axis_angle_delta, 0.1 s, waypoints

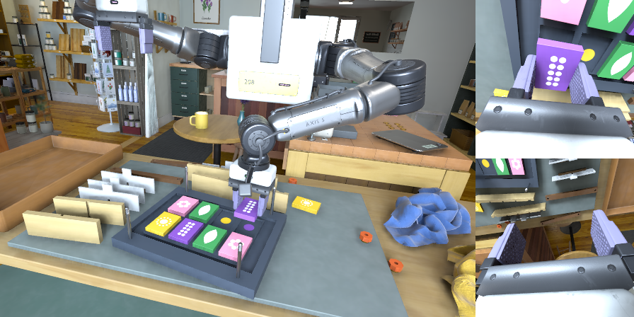R 460 -299 426, 0 0 -100, 0 -100 0, 94. L 525 28 99, 0 0 -100, -17 -98 0, 48. Base. Camera 1085 98 454, -91 -17 -39, -21 98 6

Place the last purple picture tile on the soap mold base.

right position: 0.0 0.0 -0.1
left position: 0.0 0.2 -3.6; rotation: 0.20 -0.85 -0.49 0.1; gripper: 4.0
base: -0.1 0.0 0.0
